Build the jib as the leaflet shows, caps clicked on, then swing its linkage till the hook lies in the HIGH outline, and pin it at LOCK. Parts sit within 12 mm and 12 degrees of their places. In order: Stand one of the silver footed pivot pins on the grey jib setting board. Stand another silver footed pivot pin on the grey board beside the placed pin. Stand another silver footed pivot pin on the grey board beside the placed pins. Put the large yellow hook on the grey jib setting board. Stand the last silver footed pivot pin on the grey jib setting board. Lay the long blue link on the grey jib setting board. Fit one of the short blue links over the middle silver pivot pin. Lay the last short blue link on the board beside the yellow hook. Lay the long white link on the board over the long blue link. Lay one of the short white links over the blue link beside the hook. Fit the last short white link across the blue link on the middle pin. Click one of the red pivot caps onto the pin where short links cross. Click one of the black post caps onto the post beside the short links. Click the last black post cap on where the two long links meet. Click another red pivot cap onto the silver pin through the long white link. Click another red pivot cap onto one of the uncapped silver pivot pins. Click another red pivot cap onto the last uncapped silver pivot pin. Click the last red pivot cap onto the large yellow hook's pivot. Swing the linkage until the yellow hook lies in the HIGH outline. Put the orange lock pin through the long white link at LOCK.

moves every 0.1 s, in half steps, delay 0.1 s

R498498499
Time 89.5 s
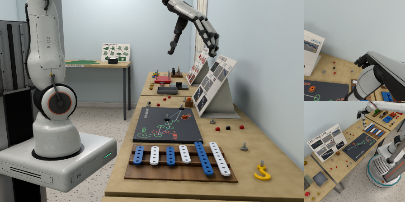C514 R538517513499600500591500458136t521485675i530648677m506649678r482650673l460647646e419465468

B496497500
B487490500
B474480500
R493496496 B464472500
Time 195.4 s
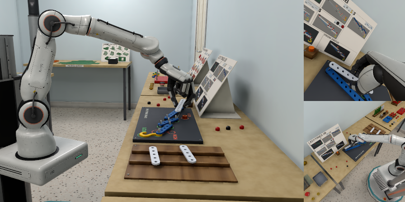C514 R535579559505600498597495476019t521546677i534586678m509586678r486561579l469559572e404493529

hold
hold
R497498497
hold
hold
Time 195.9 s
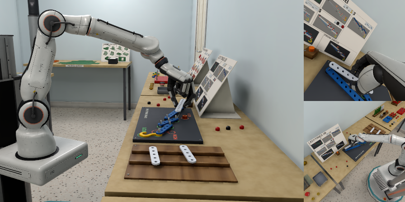C514 R535579558504600498597495476019t521546677i534586678m509586678r486561579l469559572e404493529

hold
R493508499
R487516500
R489516501
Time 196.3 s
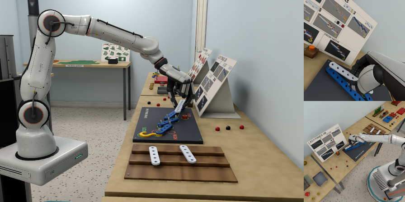C514 R534581558504600498597496476019t521546677i534586678m509586678r486561579l469559572e403493529

R494512500
R498510499
R498510499
R498510499
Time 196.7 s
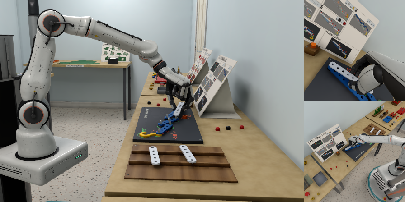C514 R534584559504600498597495476019t521546677i534586678m509586678r486561579l469559572e403493529

R496510499t501509498i499495499m500495498
R496508499t500503499i500498499m500498499
Rt500499500i500501500m500501500
Rt500498500m500501500
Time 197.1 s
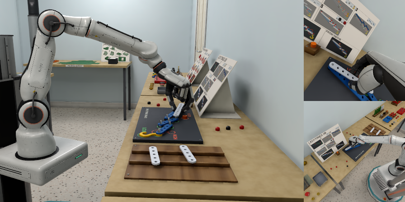C514 R533585559504600499597495476020t521546676i534587678m509587678r486561579l469559572e403493529

Rt500497500i500501500m500502500
R497508497500502500500t500496501i500502500m500502500
Rt500494501i500503500m500503500
Rt500493501
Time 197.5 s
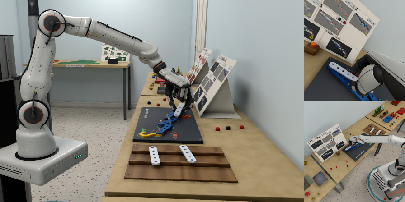C514 R534585559504600499597496475023t521546676i534590678m509590678r486561579l469559572e403493529

hold
Rt500492501
hold
Rt501492502
Rt501491502
hold
Rt501491502
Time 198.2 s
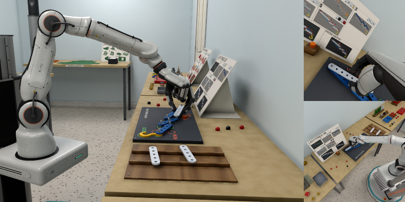C514 R534585559504600499597496475028t522542676i534591678m509592678r486561579l469559572e404493529

R496504499t500491502
R496488499
R493470496
R483464483t500501500r500499502l500499502
R469476468t500506499r501495505l500497507
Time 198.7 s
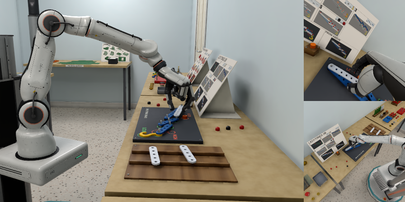C514 R533582558504600499597496475036t522534678i534591678m509592678r486561579l469559572e402493529

R461488462t500507499r500499507l500498505
R463498461r500499505l502497505
R474510472r499502507l501499506
R486520486
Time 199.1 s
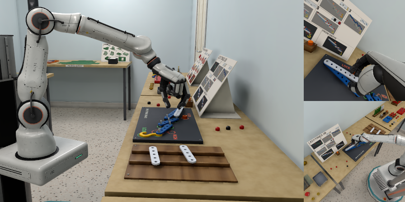C514 R526579551505600499597495475030t522540677i534592678m509592678r486559586l469556578e394491525

R494520495r499500503l500501504
R497516497r500499502l501500502
R498514499
R498510499r500499502
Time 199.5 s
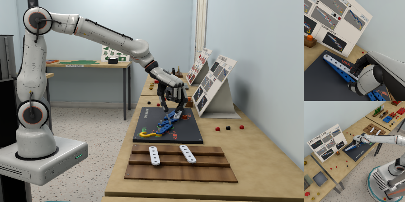C514 R524583550504600499597495475029t522541677i534592678m509592678r486559591l469556584e393491525

R498498499r500499502
R497490497
R498476499
R498466499
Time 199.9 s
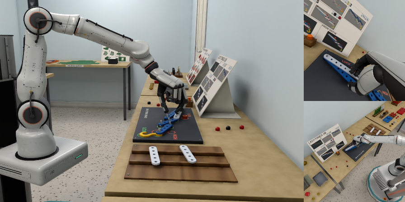C514 R524583550504600499597495475029t522541677i534591678m509592678r486557593l470555584e393491525

R498474499
hold
hold
hold
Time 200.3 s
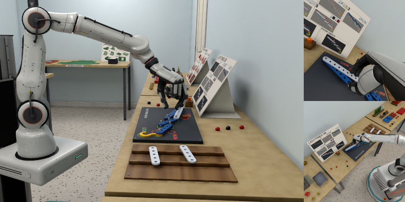C514 R524579550504600499597496475029t522541677i534591678m509592678r486557594l470555584e392491524

R498494480500498500500t500501500m500499500
R498492456500496500500
R498494428500496500500
R500498411500494500500
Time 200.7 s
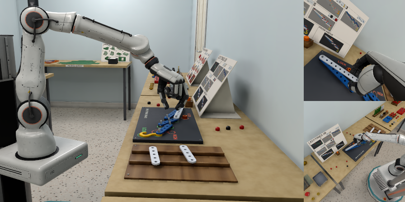C514 R524578543504600498597496477028t522542677i534591678m509591678r486557594l470555584e391490523

R499500402500494500500
R499500397500494500500
R497502398500494500500
R499502397498494499500
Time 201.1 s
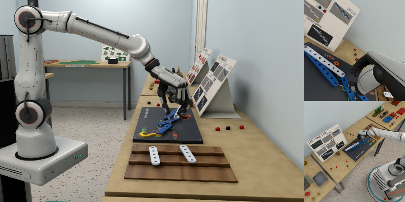C514 R524578522504600499598496482028t522542677i534591678m509591678r486557594l470555584e388490522

R499500399498494499500
R500500398498494499500
R499502397498494499500
R497502395498494499500
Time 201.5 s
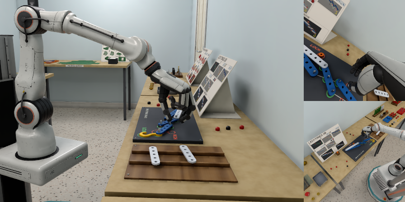C514 R524579500504600500599496487028t522542677i534591678m509591678r486557594l470555584e389490520

R497500398499494502500
R499500397499494502500
R500500398498494499500
R499502399498494499500
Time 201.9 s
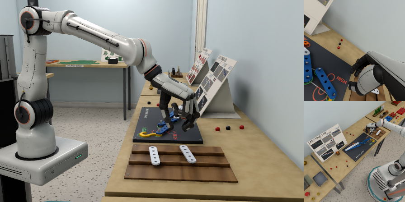C514 R524579478504600500600496492028t522542677i534591678m509591678r486557594l470555584e395491516

R499502397498494499500
R499502397498494499500
R498500401497494500500
R498502412499494502500
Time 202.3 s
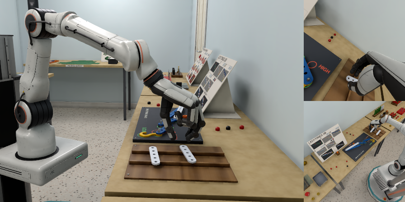C514 R524580456504600500600496497028t522542677i534591678m509591678r486557594l470555584e403493508

R499508433
R498514462
R499508486498500499500
hold
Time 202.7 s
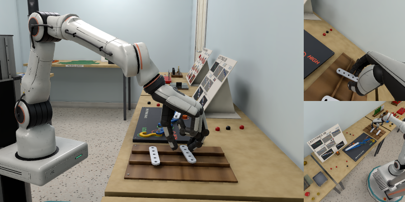C514 R524582444504600501600496500028t522542677i534591678m509591678r486557594l470555584e409497501

hold
hold
R497498500
hold
R503500500500496500500
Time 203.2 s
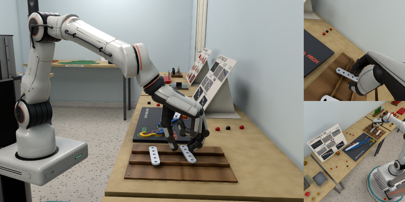C514 R524582443504600500600496500028t522542677i534591678m509591678r486557594l470555584e409497501

R513506500500490500500
R518512500500484500500
R518514500501482498500
R513514500501486498500
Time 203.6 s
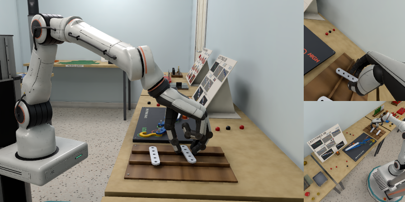C514 R527584443504600500600496509028t522542677i534591678m509591678r486557594l470555584e412498498

R508518499
R504520498
R500522500
R499514502498500499500
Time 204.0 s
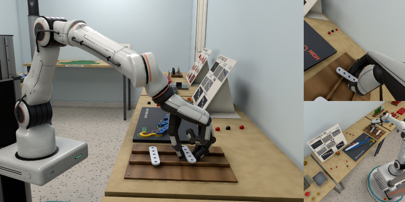C514 R529589443504600501599496513028t522542677i534591678m509591678r486557594l470555584e415501495

R499506502
hold
Rt499500500
Rt499505500i500494500m500494500
hold
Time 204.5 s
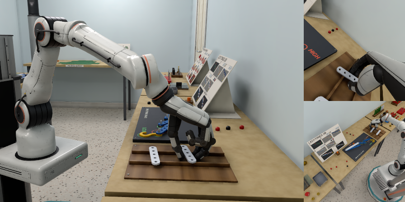C514 R529589443504600500599496513028t522542677i534591678m509591678r486557594l470555584e415501495

Rt500506500i500493500m500494500
Rt500502499i500493499
Rt500506498i499497499m500498499
Rt500511497i499497498m500496498r500500497l500501498
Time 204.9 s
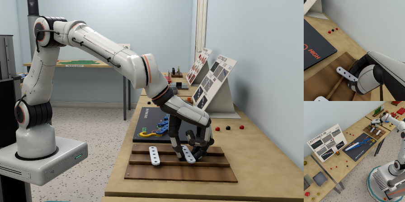C514 R529589443504600500599496513021t522543677i534584679m509585679r486557594l470555584e415501495

Rt501516496i499496498m499495497r500500496l501500496
Ri499495498r500500496l501501496
Rr500500496l501501496
Rm500495498r500500496l501501496
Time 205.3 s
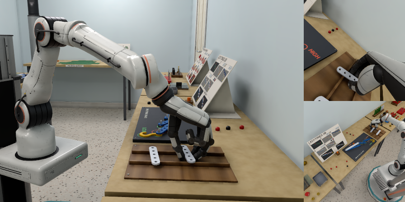C514 R529589443504600500599496513020t522544677i534585678m508585678r486557589l470556580e415501495

Rr500501496
Rr500501496l500501497
Rr500501496l500501497
R499496502
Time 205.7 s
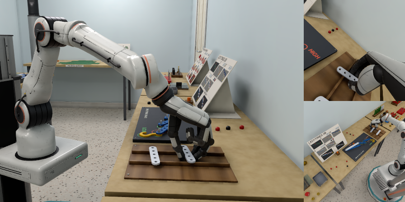C514 R529589443504600500599496513019t522544677i534585678m509585677r486558585l470557576e415501495

R499476502r499501496l500501497
R498454506
R493438518500502500500
R484452541500504500500i499494498r500502499l500501499
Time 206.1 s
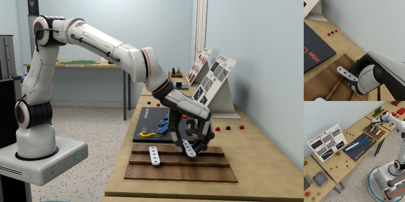C514 R529583444504600500599496513019t522545677i534585678m509585678r486559580l469559573e414500496

R476474569500508500500
R470494588500512500500
R468498593500512500500
R467498595500512500500
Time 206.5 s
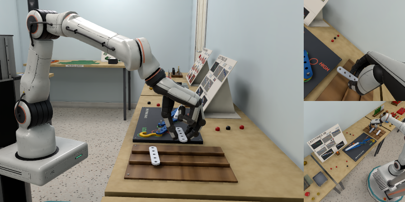C514 R524579459505600500600495506019t522545677i534585678m509585678r486560580l469559572e405494506

R468498591500510500500
R466500592502510501500
R468498593502510501500
R468498591502510501500
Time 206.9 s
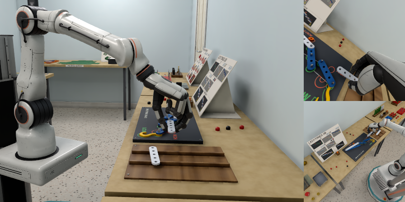C514 R517579479505600500600495497019t522545677i534585678m509585678r486560580l469559572e392491517

R470498585502510501500
R476498571502510501500
R482498555502506501500
R487500534502504501500
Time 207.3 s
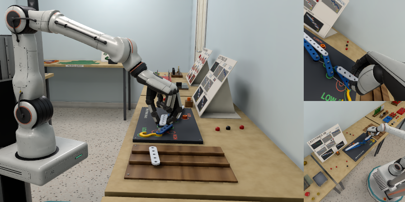C514 R512578496505600499599495489019t522545677i534585678m509585678r486560580l469559572e379490522

hold
hold
R498498499
hold
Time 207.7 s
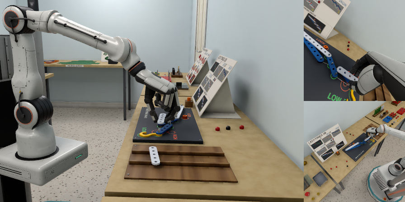C514 R511579499504600499599496488019t522545677i534585678m509585678r486560580l469559572e377490522

R497504500500498500500
R493518502500496500500
R492524501
R493518499
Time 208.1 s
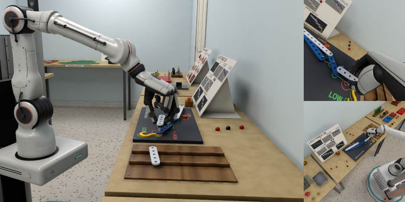C514 R510581500504600500599496490019t522545677i534585678m509585678r486560580l469559572e377490522

R496512499
R497510500
R500512500
R500514500498502499500
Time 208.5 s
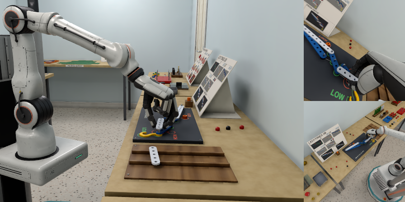C514 R509584500504600500599496490019t522545677i534585678m509585678r486560580l469559572e377490522

R497512500t500507498i500497499m500497499
R496508499500502500500t500501500i500501500m500500501
R497508500t500499500i500501500m500501500
Rt500499500i500502500m500502500
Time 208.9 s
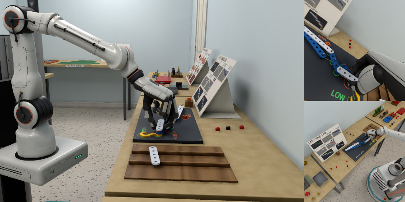C514 R509585500505600499599495488021t521543677i534585677m509585678r486560580l469559572e377490522

Rt500499499i500503500m500503500
Rt500498499i500504500m500504500
Rt501497500i500505501m500505501
Rt501498500i500506501
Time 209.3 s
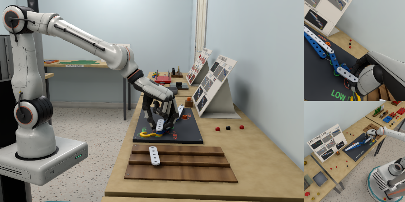C514 R509585500505600499599495488024t521541676i533587677m509587677r486560580l469559572e377490522

R498506499t501500500m500504501
Rt500501500i501506502
Rm500503501
Ri501506502m500503501
hold
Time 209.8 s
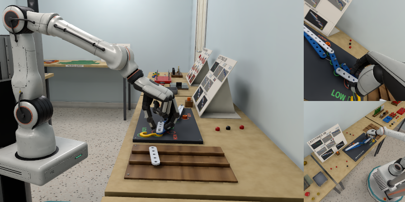C514 R509585500505600499599495488028t522541676i533589677m509591678r486560580l469559572e377490522

R498500493t499501500i501504501r500497514l501496512
R496484483i501504501
R495478462m500499500
R490484434499498502500i500499500
R487496413499496502500
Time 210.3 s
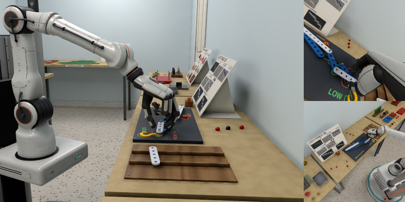C514 R509583496505600499599495489030t521542676i534593678m509592678r486557593l470555584e377490523

R485500406500496500500i499498500
R484498405
R485498406500498500500
R485500403
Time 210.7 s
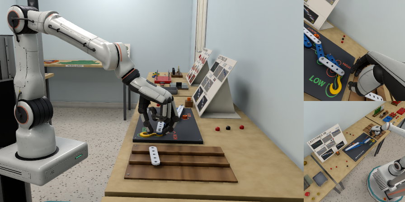C514 R506582477505600500600495491029t521542676i534591678m509591678r486557594l470555584e382490521

R486500405499496502500
R485500409
R486500412499498502500
R488500424
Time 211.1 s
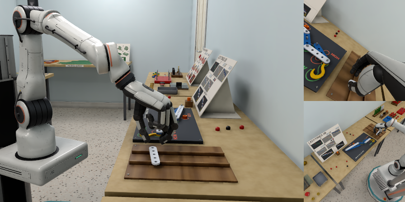C514 R503582459504600500600496494028t521542676i533591678m509591678r486557594l470555584e389490516

R491498445498498499500
R493498465
hold
hold
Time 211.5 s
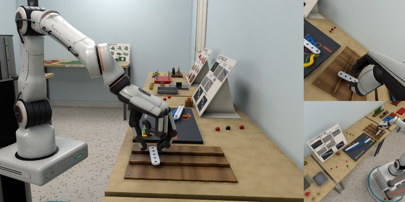C514 R501582443505600500600495496028t521542676i533591678m509591678r486557594l470555584e394491510

hold
hold
hold
hold
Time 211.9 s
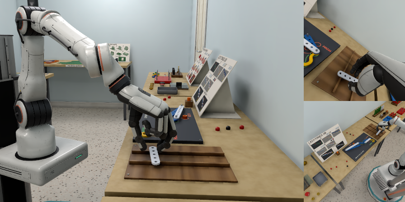C514 R501582443505600500600495495028t521542676i533591678m509591678r486557594l470555584e394491510

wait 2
R503504503500494500500
R509510502500488500500
R509516502500484500500
R507516501500484500500
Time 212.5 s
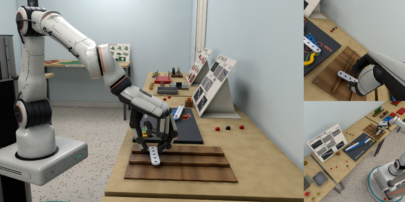C514 R502584443504600500600496500028t521542676i533591678m509591678r486557594l470555584e395492509

R504518501
R502520501
R499520502
R500518500500498500500
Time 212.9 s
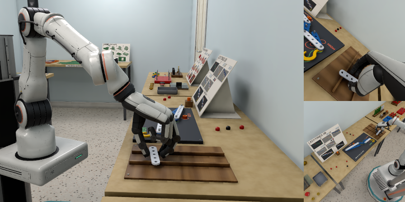C514 R503587444504600500600496507028t521542676i533591678m509591678r486557594l470555584e398493506

R500510500
R499508502500500500500
Rt500504500i500494500m500495500
hold
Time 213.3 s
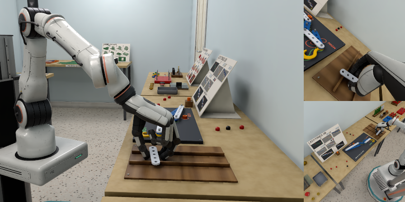C514 R503589444504600500600496508028t522542676i533591678m509591678r486557594l470555584e399493505

Ri500494500m500495500
R500508500t500505500i500493500m500495500
Rt499500500i500499500m500495500
Rt500503499i500497499m500499499
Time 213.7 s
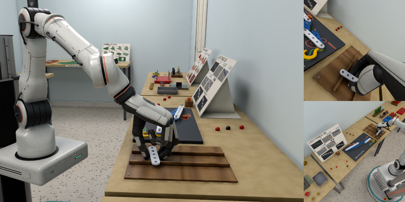C514 R503589444503600500600497507022t522543677i534585679m509586678r486557594l470555584e399493505

Rt500508498i499496498m500498498r500500497l501500498
Rt501513497i499494498m500497498r500500496l501501496
Rt501514497i499494498m500495498r500500496
Ri499494498r500500496l501501496
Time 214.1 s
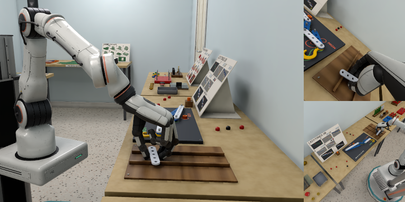C514 R503589444503600500600497507020t522543677i534584678m509585678r486557591l470556582e399493505

Rt501514496i499493498r500500496l501501497
Rr500501496l501501497
Rr500501496l500501497
R500498500500500500500
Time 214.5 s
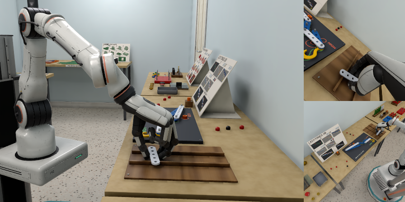C514 R503589444503600500600497507019t522543676i534584678m509585678r486558587l470557578e399493505

Rr499501496l500501497
hold
Rm499495498r499501497l500501497
Rr500502497
